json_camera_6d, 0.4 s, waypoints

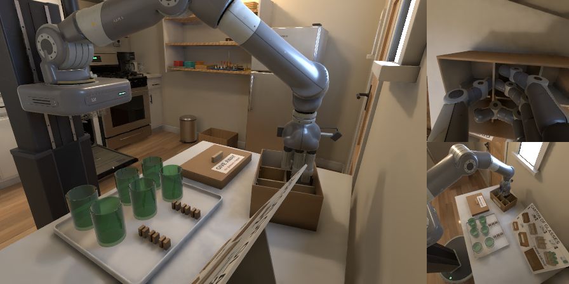R 251 95 710, 3 88 47, -30 46 -84, 0, tips 0 -20 176, 30 10 178, 0 2 174, -30 -26 127. Base. Camera 421, 1 -93 -36
{"arm": {"position": [0.251, 0.095, 0.710], "rotation": [0.954, 0.114, -0.276, -0.297, 0.456, -0.839], "gripper": 0.000, "thumb": [0.000, -0.020, 0.176], "index": [0.030, 0.010, 0.178], "middle": [0.000, 0.002, 0.174], "ring": [-0.030, -0.026, 0.127]}, "base": [0.000, 0.000, 0.000]}

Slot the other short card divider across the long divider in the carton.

{"arm": {"position": [0.251, 0.097, 0.711], "rotation": [0.954, 0.114, -0.277, -0.297, 0.455, -0.839], "gripper": 0.010, "thumb": [0.000, -0.022, 0.176], "index": [0.030, 0.010, 0.178], "middle": [0.000, 0.012, 0.179], "ring": [-0.030, -0.026, 0.123]}, "base": [0.001, 0.000, 0.001]}
